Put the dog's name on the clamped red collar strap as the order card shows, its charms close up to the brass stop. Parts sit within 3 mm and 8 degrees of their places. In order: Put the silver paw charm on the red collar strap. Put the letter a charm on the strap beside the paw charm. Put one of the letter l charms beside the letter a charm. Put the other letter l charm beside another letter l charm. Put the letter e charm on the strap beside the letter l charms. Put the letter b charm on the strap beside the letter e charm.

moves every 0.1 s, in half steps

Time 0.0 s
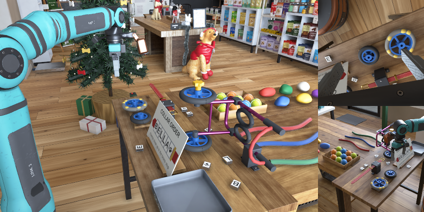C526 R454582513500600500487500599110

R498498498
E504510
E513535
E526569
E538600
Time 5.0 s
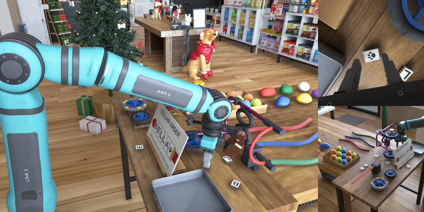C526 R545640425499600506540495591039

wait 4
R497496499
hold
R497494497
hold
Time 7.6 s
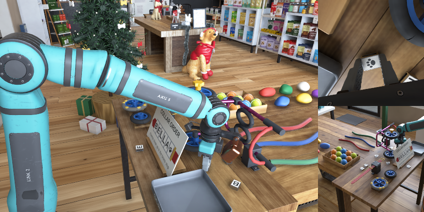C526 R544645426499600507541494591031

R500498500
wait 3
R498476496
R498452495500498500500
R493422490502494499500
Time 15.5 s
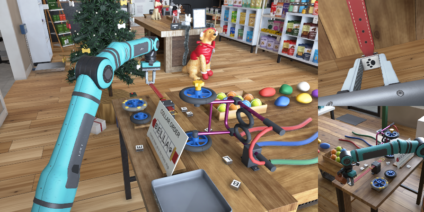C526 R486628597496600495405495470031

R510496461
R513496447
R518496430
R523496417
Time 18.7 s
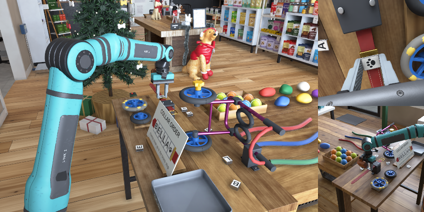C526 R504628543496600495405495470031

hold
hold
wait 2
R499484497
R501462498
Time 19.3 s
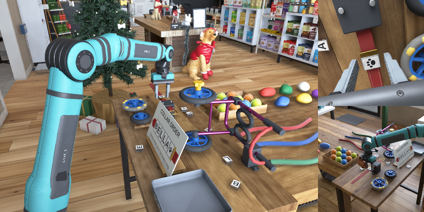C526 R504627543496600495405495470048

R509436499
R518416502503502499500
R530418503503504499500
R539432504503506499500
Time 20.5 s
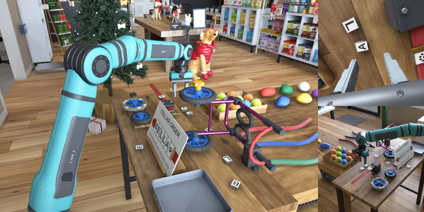C526 R530627543499600499401499483048

R532586491
R517568495
R507546497
hold
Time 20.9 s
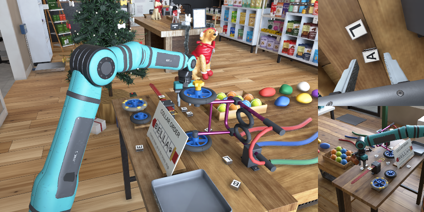C526 R534639542500600500401500485048

hold
hold
R498498498
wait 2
R498500498
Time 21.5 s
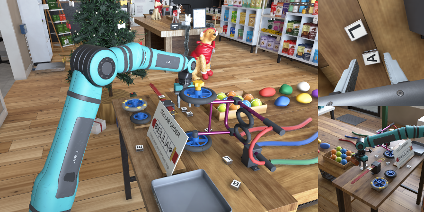C526 R534641542500600500401500485048

R498506498
R496514497
R496522497
R496522497
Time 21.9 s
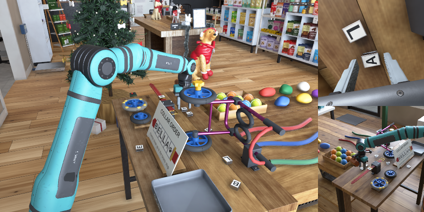C526 R534644542500600500401500485048

R498518498
hold
hold
hold
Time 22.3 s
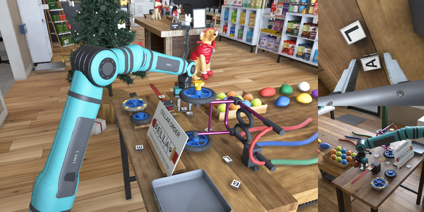C526 R534646542500600500401500485048

R498498498500500500460
R498498498500500500460
R498498498500500500460
R498498498500500500468
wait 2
R498472500
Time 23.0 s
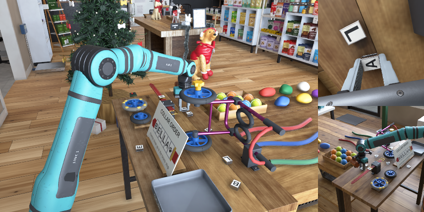C526 R534646542500600500401500485031

R495446505
R485412518
R472392536500498500500
R454388560500496500500
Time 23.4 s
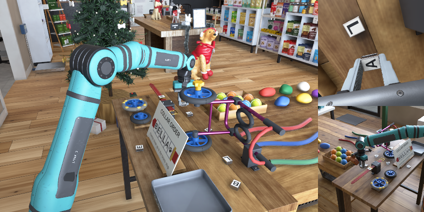C526 R532636544500600500401500485031

R439394580500494500500
R425412599500494500500
R417428610502492500500
R410444616502492500500
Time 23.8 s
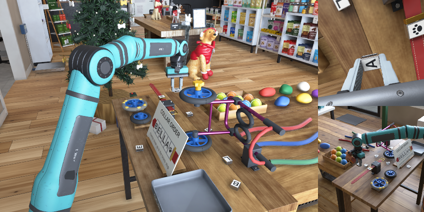C526 R523622558500600500402500482031

R407454619502492500500
R406462622502492500500
R405466623502492500500
R403472622502492500500
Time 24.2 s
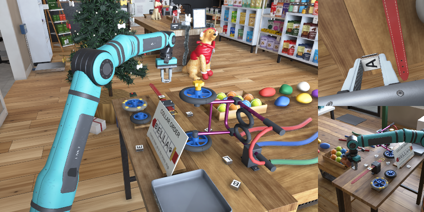C526 R509616576500600500402500478031

R404476622500492500500
R409486614500492500500
R415494600500492500500
R428508578500492500500
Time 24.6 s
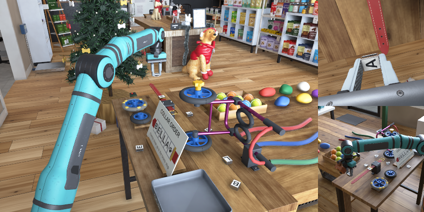C526 R495614595500600500404500474031

R439524554
R454548528500494500500
R466566511
R478570497
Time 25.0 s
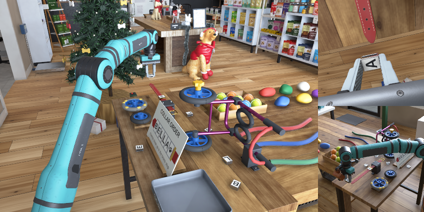C526 R487620602500600500404500471031

R487560494
R494538494
R497518495
hold
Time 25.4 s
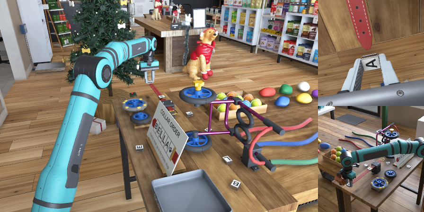C526 R485628601500600500405500470031

hold
R499498497
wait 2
R500498494
R501498490
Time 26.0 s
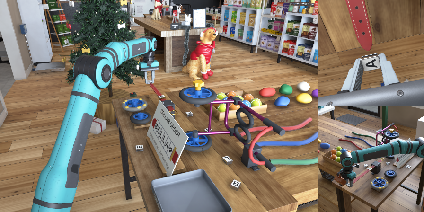C526 R485628601500600500405500470031

R502496488
R500496485
R502496486
R503496484
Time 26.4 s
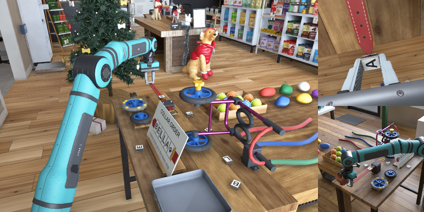C526 R486628599500600500405500470031

R503496484
R502496486
R502496488
hold
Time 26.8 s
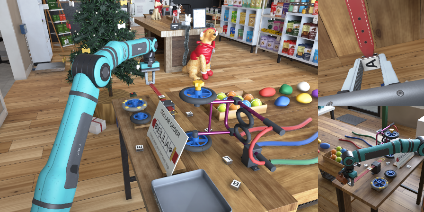C526 R486628597500600500405500470031

R499496496
hold
hold
R501496490
R504496480
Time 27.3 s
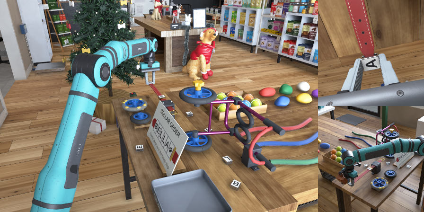C526 R487628597500600500405500470031

R510496463
R514496448
R520496429
R525496414
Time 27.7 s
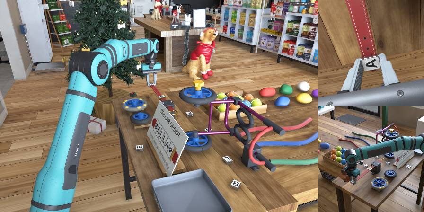C526 R489628589500600500405500470031

R528496404
R530496400
R530496400
R529496400
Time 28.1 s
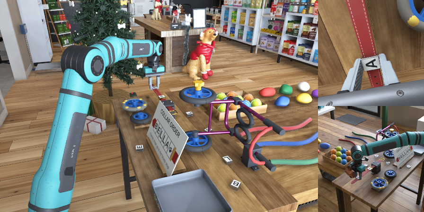C526 R493628576500600500405500470031

R530496398
R530496400
R528496406
R525496416
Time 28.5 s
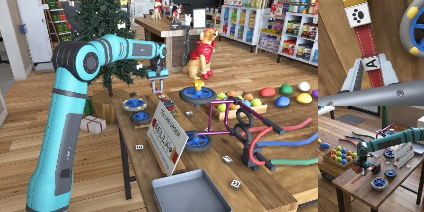C526 R499628560500600500405500470031

R520496429
R516496442
R512496456
R509496465
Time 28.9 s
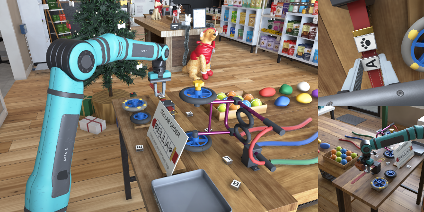C526 R501628551500600500405500470031

R506496475
R504496482
hold
hold
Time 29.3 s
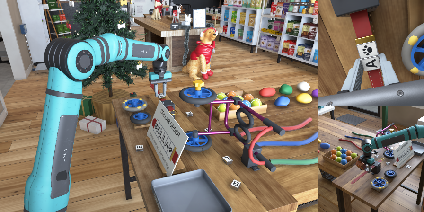C526 R502628549500600500405500470031

hold
R499498496500500500517
hold
hold
hold
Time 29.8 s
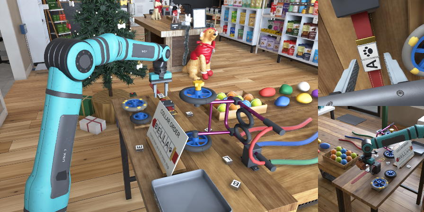C526 R502628548500600500405500470048

R498484499
R499464497
R504438495
R513414492500498500500
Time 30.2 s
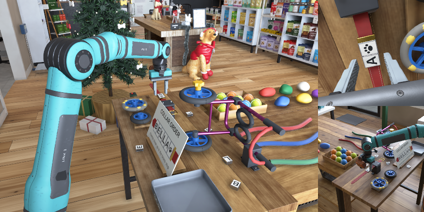C526 R502623548500600500405500470048

R527408488
R539416483
R554440476
R569468470500498500500
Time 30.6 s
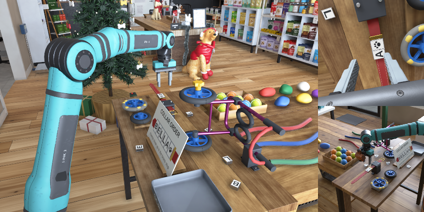C526 R509612546500600500405500469048

R586498461
R601524455500496500500
R608546448500496500500
R608566444
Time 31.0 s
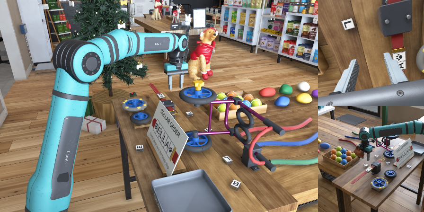C526 R524615539499600500405499467048

R597582440501496498500
R584594441
R566596447501496498500
R547596459
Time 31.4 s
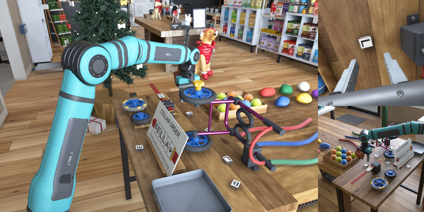C526 R537629531500600500406500466048

R529586474
R514570486
R505548493
R500524496
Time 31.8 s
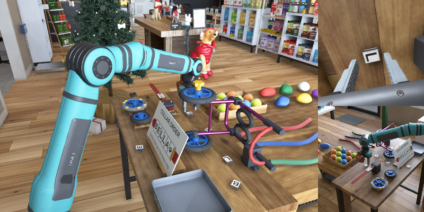C526 R539641529500600500406500465048

hold
hold
hold
R499502497
R499510497
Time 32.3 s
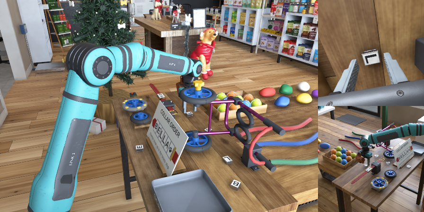C526 R539641529500600500406500465048

R499518497
R499522497
R499520497
R497514497
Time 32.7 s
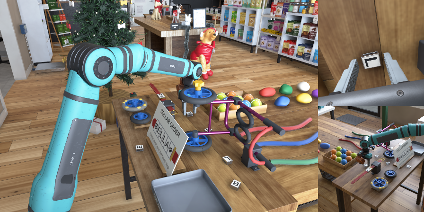C526 R539645529500600500406500465048

R498508499
R498502499
hold
R499498497500498500460
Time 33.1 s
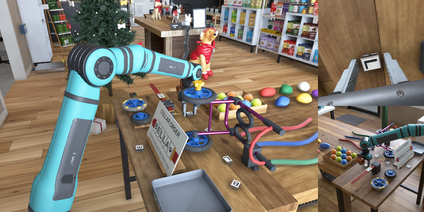C526 R539646529500600500406500465048

R499496497500498500460
R499496497500500500462
R498498499500500500500
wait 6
R497476501500502500500
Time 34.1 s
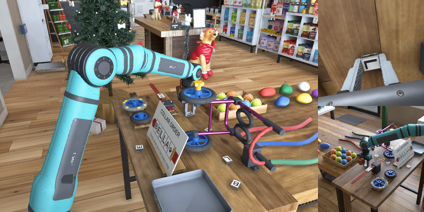C526 R539646529500600500406500465032

R494452504500506500500
R485422516500520500500
R475402531500536500500
R463396551500556500500
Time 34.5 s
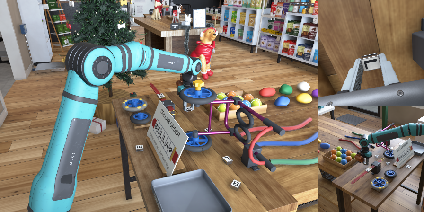C526 R538638531500600500404500472032

R454404566500570500500
R447420573500580500500
R447436576500584500500
R445450577500584500500
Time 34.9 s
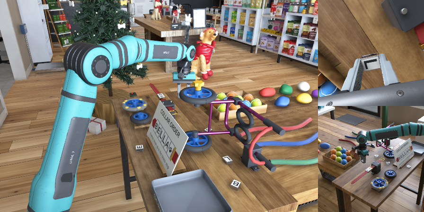C526 R532626540500600500400500505032

R446458578500586500500
R443466578500586500500
R443470576502586499500
R443472576502586499500
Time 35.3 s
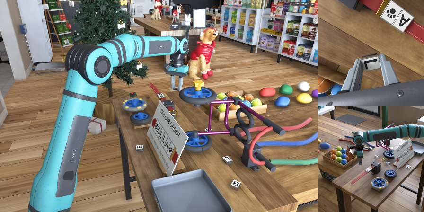C526 R524620552500600500412500548032

R446474576503586501500
R445476576501586502500
R446478576501584501500
R444478576500584500500
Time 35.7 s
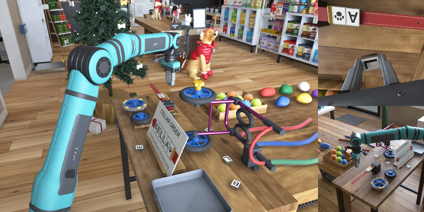C526 R516616564500600500442499582032

R445480576500586500500
R445482576499586502500
R445482576499586502500
R444486573500586502500
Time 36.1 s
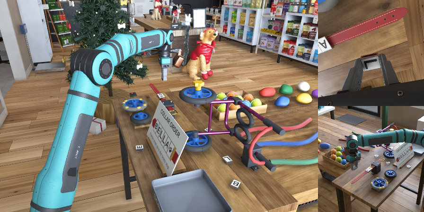C526 R507614577500600500489500599032

R446486572500586500500
R446488570500586500500
R448490569500586500500
R447494570500586500500
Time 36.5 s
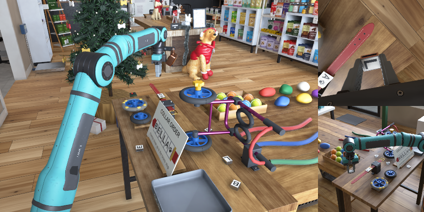C526 R499612588500600500534500594032

R448498568500584500500
R450504560500584500500
R452516552500584500500
R458532537500582500500
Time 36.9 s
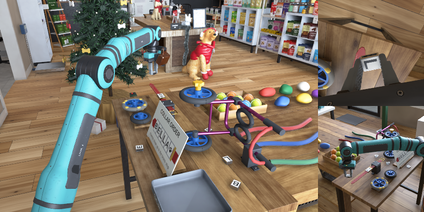C526 R491613598500600500571500570032

R463546523500578500500
R471558508500566500500
R479564499500554500500
R488562494500536500500
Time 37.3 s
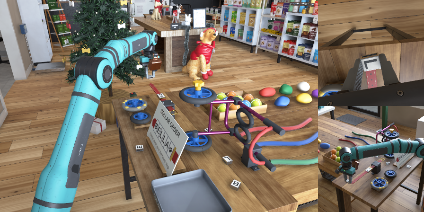C526 R486621601500600500592500539032

R492552494
R496534494500510500500
hold
R499504497
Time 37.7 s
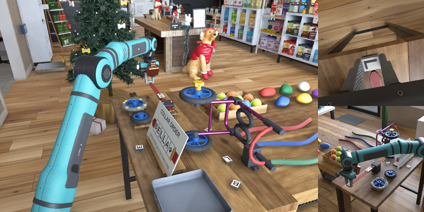C526 R485628601500600500595500530032

hold
hold
R499496497
R500496494
R501496490
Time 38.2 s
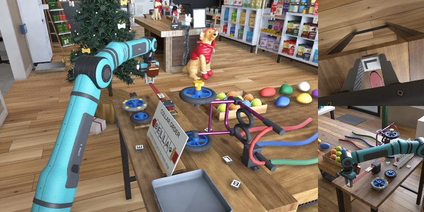C526 R486629601500600500595500530032

R502496486
R503496484
R504496482
R503496484
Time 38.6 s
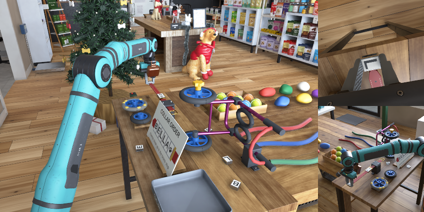C526 R486629599500600500595500530032

R502496486
hold
hold
hold
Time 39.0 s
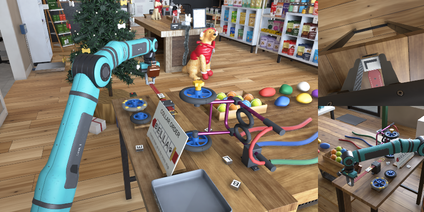C526 R487629597500600500595500530032

hold
R501498490
R504498480
R510498463
R515498446
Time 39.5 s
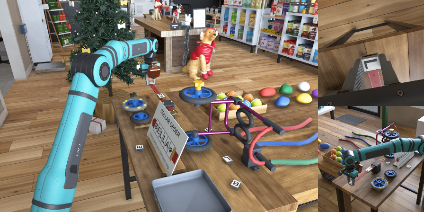C526 R487628595500600500595500530032

R521498427
R526498412
R529498400
R531498395
